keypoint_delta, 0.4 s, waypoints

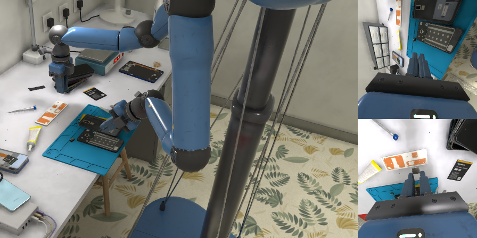R -342 886 1333, 0 100 0, 29 0 96, 17. L -140 871 1103, -67 71 22, 67 71 -22, 7. Base. Camera 989, 8 59 80, 99 -13 0

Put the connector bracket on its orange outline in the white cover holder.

R500543500501500505498500495 L501543500495495501503504499 B500500500
